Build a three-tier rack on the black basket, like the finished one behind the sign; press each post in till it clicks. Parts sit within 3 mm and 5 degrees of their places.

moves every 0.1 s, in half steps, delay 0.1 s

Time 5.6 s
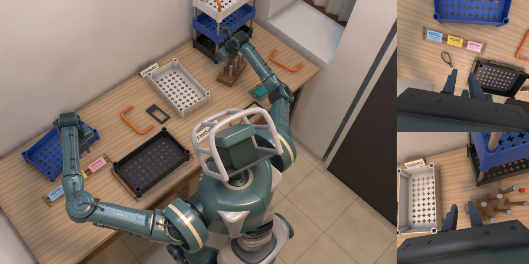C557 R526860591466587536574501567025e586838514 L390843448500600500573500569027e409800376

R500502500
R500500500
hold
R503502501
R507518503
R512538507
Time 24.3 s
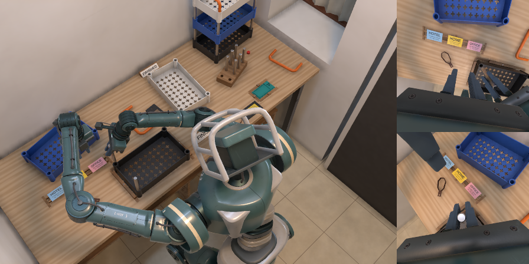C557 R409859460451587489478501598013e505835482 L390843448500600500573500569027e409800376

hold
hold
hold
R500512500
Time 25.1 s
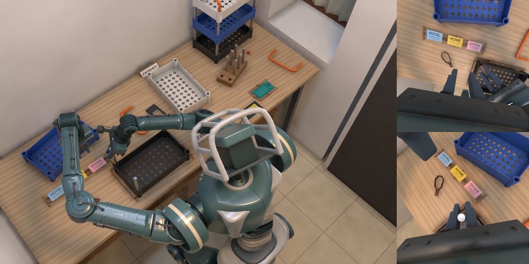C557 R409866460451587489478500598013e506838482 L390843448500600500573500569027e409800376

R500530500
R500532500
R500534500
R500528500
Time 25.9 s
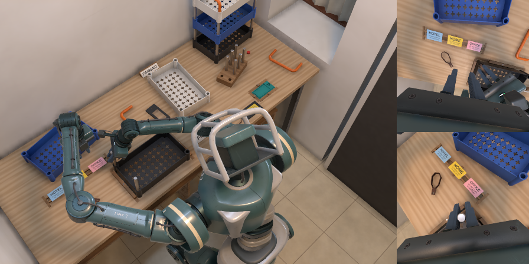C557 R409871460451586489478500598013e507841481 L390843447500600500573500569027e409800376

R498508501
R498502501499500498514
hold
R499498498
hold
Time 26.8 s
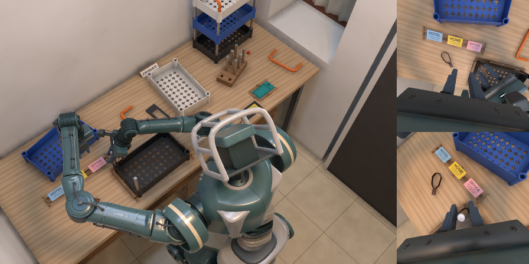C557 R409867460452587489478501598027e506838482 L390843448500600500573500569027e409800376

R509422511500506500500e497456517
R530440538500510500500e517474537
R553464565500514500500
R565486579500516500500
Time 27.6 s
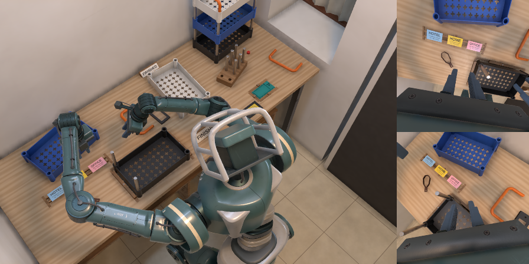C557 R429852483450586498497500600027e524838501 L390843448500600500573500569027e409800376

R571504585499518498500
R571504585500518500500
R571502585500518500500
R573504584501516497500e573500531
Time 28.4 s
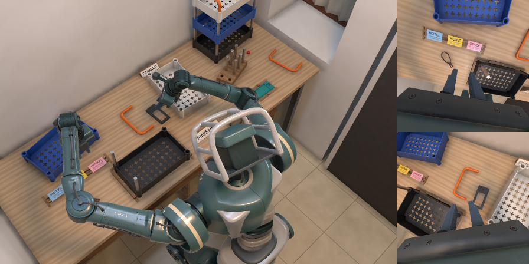C557 R461852520451586511523500597027e556841514 L390843448500600500573500569027e409800376

R573502584499516498500
R571502585499516498500
R571504585500518500500
R573504584500518500500
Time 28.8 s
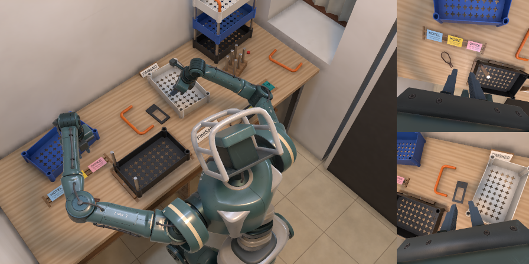C557 R477853539453587517535501594027e569840515 L390843448500600500573500569027e409800376

R573502584500518500500
R573502584502518499500
R573502584502518499500
R573502584500518500500
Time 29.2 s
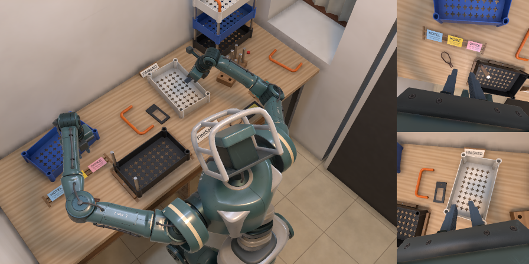C557 R493853557456587524547500588027e579838515 L390843448500600500573500569027e409800376

R573504584500516500500
R574504585500516500500e526484499
R573502584500518500497e520480501
R573500584502518499500
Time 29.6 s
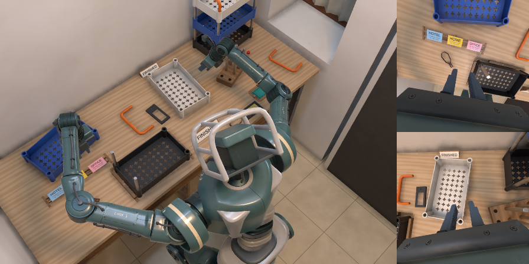C557 R509854576459587529558501581027e585834515 L390843448500600500573500569027e409800376

R573502584502518499500
R573506584500518500500
R570510580500518500500
R558522565502516499500
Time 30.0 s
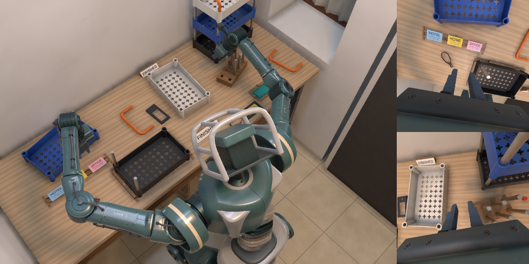C557 R525855594463587534568501573024e584831516 L390843448500600500573500569027e409800376

R541532547502512499500
R522528526
R506516508
R498508501
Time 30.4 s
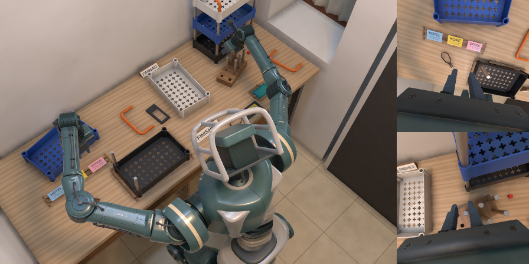C557 R533860602466587536573500568024e582831516 L390843448500600500573500569027e409800376

hold
hold
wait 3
R499500498
hold
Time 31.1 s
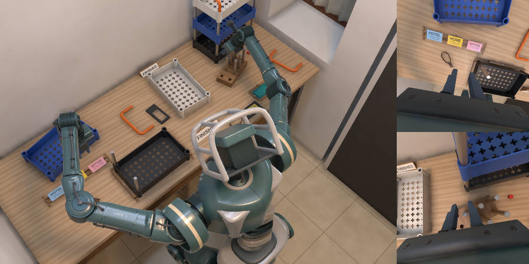C557 R533861602466587537573500568024e582832516 L390843448500600500573500569027e409800376

hold
hold
R502520496
R504542495
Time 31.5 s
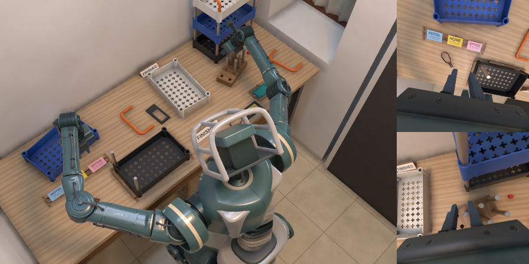C557 R533863602466587537573500568024e583833516 L390843447500600500573500569027e409800376

R503556498
R502556499
R499552498
R500544500
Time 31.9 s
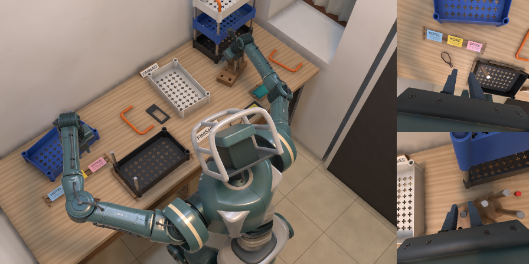C557 R534874602466587537573500568024e584837514 L390843448500600500573500569027e409800376

R500526500
hold
hold
R500500500500500500476
hold
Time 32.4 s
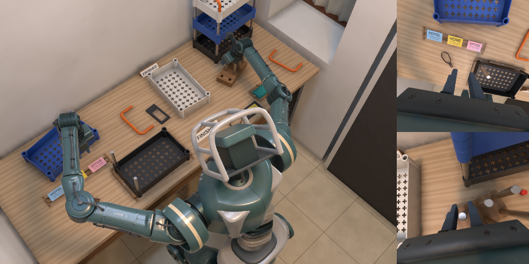C557 R533878602466587537573500568024e584839514 L390843448500600500573500569027e409800376

hold
hold
hold
hold
R500470500
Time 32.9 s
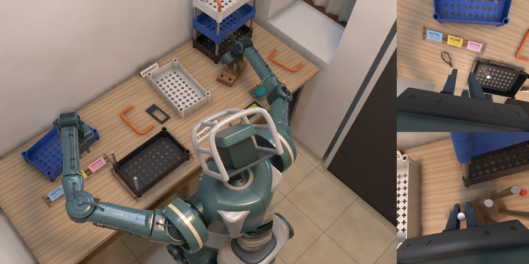C557 R533878602466587537573500568013e584839514 L390843448500600500573500569027e409800376

R499442496
R491434475500492500500
R479444451500484500500e534486497
R470462426500480500500
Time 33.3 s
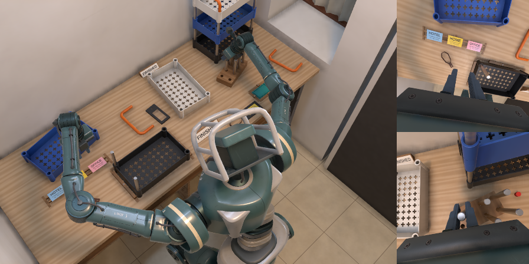C557 R531865596464587535569500572013e588835514 L390843448500600500573500569027e409800376

R463478405498476501500
R459488395498476501500
R459490395498476501500
R459492395498474501500
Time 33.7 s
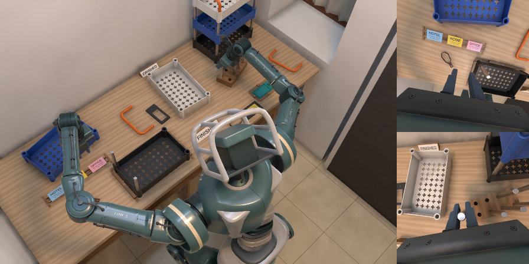C557 R524862578459586530558499582013e596836511 L390843448500600500573500569027e409800376

R459494395498474501500
R459492395498476501500
R459490395500476500500
R458490393500474500500
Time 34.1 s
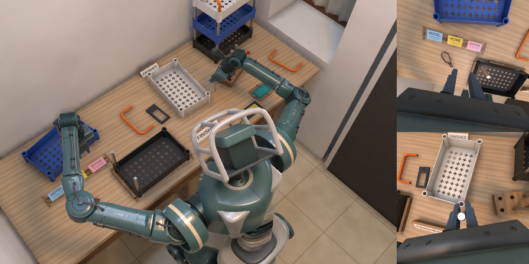C557 R514859552454586521540499592013e602835509 L390843448500600500573500569027e409800376

R459492395497476499500
R459492395497476499500e489502505
R459490395500476500500
R459490395500474500500
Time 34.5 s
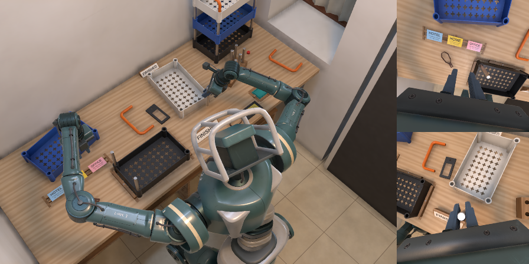C557 R505858529452587512523499597013e600836509 L390843448500600500573500569027e409800376

R460490397498474501500
R460492397498476501500
R462490396500476500500
R462490396500476500500
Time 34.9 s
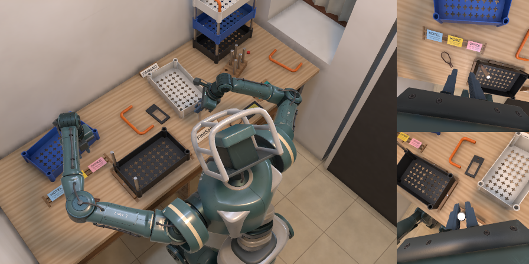C557 R496856506450587502504500600013e590840512 L390843448500600500573500569027e409800376

R460490397498476501500
R460492397498476501500
R462498400500476500500
R469514417500480500500
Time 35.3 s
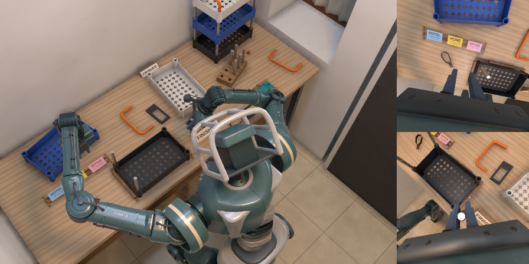C557 R487855484451587493486500599013e574844514 L390843448500600500573500569027e409800376

R477526441500484500500
R489526469498490501500
R498516489
R500508500500500500500
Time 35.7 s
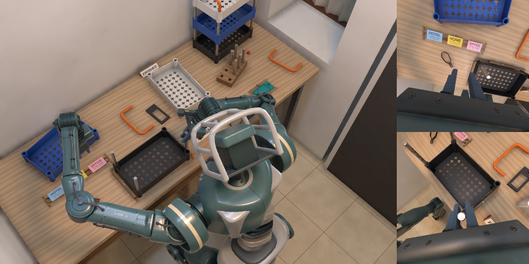C557 R484859475451586489478500598013e569848512 L390843448500600500573500569027e409800376

R501502502
hold
hold
R502512499
R501526497
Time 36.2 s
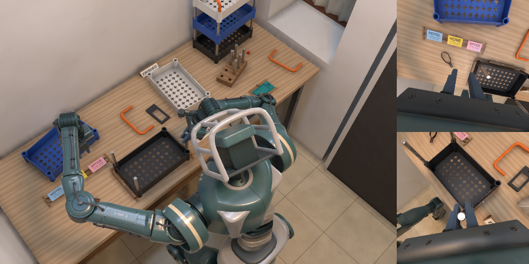C557 R484860476451587489479500598013e570848512 L390843448500600500573500569027e409800376

R501532497
R502530499
R502530499
R500532500
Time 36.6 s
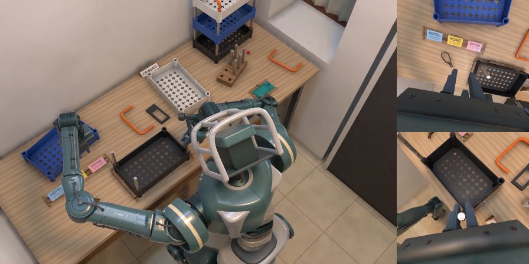C557 R485866475451587489478500598013e573851510 L390843448500600500573500569027e409800376

R500532500
R498532501
R498530501
hold
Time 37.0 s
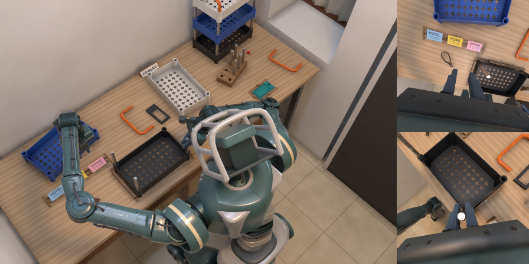C557 R485871475451586490478500598013e574853509 L390843447500600500573500569027e409800376

R500516500
hold
hold
R500508500
R500502500499500498514
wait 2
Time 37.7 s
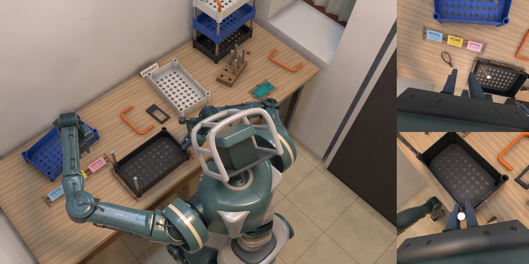C557 R485871475451587489478500598022e574853509 L390843448500600500573500569027e409800376

hold
R498494501
R498470501
R500444500
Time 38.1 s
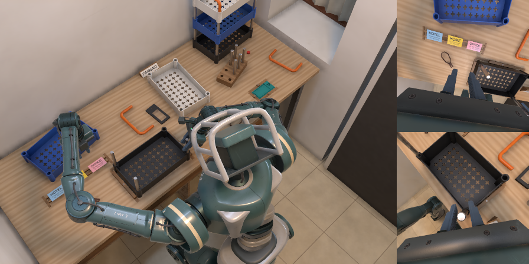C557 R484870475451587489478500598027e573852510 L390843448500600500573500569027e409800376

R501428502500502500500
R505424511500506500500
R517440539500512500500
R531464568500518500500
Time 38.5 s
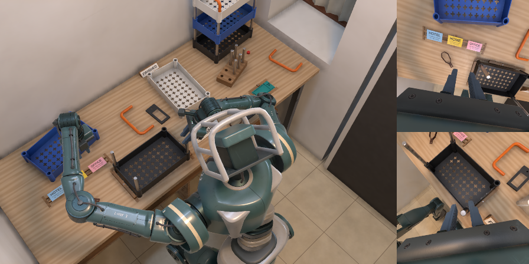C557 R485855477451586491481500598027e570845514 L390843448500600500573500569027e409800376

R542486588500522500500
R543498594500522500500
R545502597500524500500
R545504597500524500500
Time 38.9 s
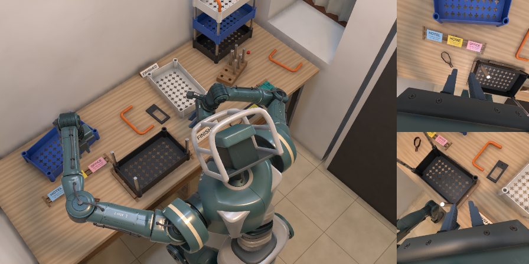C557 R494852496450586499498500600027e587840513 L390843448500600500573500569027e409800376

R545504597502524499500
R545504597502524499500
R547504599500524500500
R547504599500524500500
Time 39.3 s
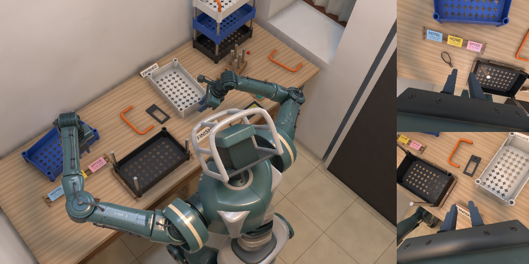C557 R504852517451587508516500599027e601835509 L390843448500600500573500569027e409800376

R547504596500522500500
R547504596500522500500
R547504596502524499500
R545504597502524499500
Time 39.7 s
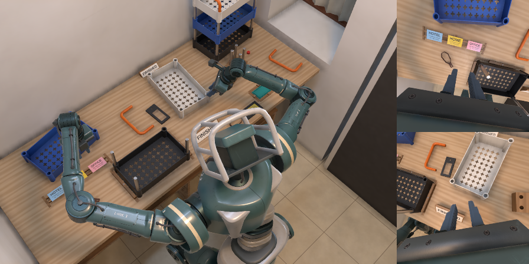C557 R515853539452587516532500595027e608831507 L390843448500600500573500569027e409800376

R545504597500524500500
R548504598500524500500
R547504596502524499500
R545502597502524499500
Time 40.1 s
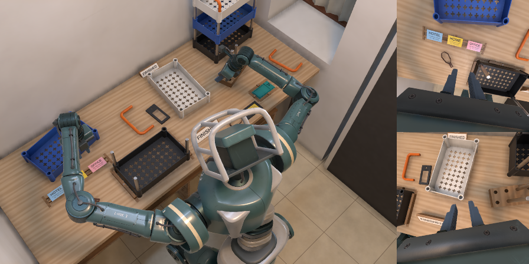C557 R525854560456587524549500587027e608831507 L390843448500600500573500569027e409800376

R545502597502524499500
R547504596500524500497
R546508594500524500497
R544512591502524499500
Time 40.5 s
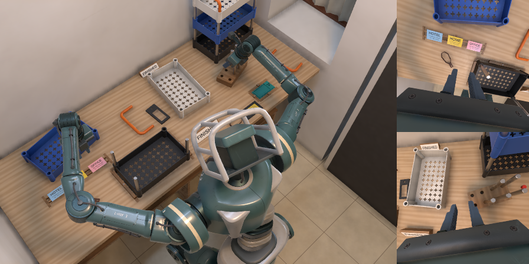C557 R536854581461587531564501577024e601832510 L390843448500600500573500569027e409800376

R534524573502520499500
R523532552502516499500
R511528527
R503516508
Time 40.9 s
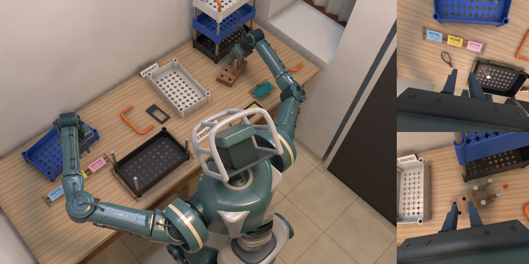C557 R543860595466587536574500568024e596834512 L390843448500600500573500569027e409800376

hold
hold
hold
hold
R498522504
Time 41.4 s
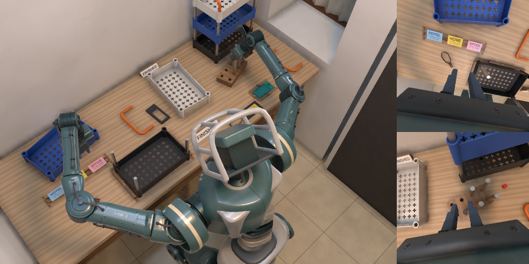C557 R543861596466587537574500568024e596834512 L390843448500600500573500569027e409800376

R496544505
R497558502
R500558500
R500552500
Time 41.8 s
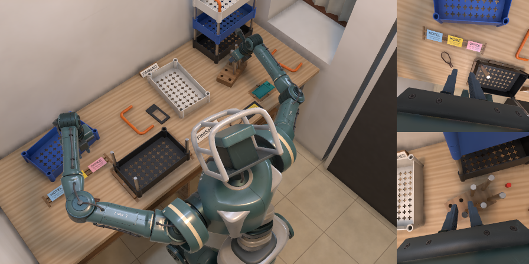C557 R543871596466587537574500568024e596838511 L390843448500600500573500569027e409800376

R500542500e502508496
R500524500e503502498
R502508499
hold
